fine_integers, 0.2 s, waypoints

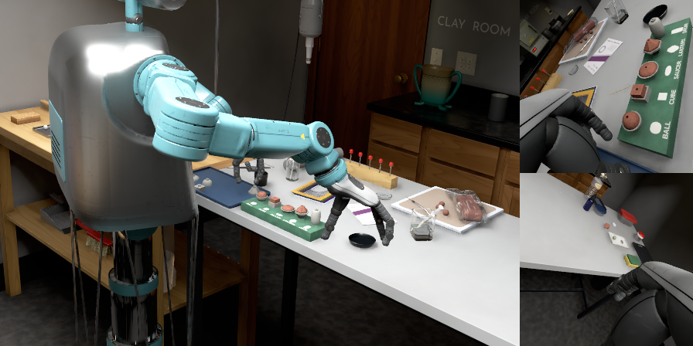R 323 -504 222, 0 1 -100, 91 -42 0, 96, tips 15 -12 123, 21 106 124, 4 106 125. L 390 184 80, -5 1 -100, -95 29 5, 21, tips 16 -22 125, 15 -72 126, 6 -44 74. Base. Camera -394 -1588 829, 39 85 -35, 91 -41 4
32336,-50364,22194,-26422,-16887,-66,9600,1503,-1201,12308,2121,10564,12425,405,10633,12533,38964,18433,7972,18499,-25037,-593,2076,1557,-2188,12483,1549,-7178,12552,644,-4350,7368,0,0,0

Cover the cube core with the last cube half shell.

32328,-50378,22190,-26427,-16887,-58,9600,1500,-1198,12309,2123,10560,12426,403,10630,12534,36203,22447,8050,16242,-26573,-499,2057,1543,-2120,12484,1543,-7151,12552,642,-4358,7387,11,10,0
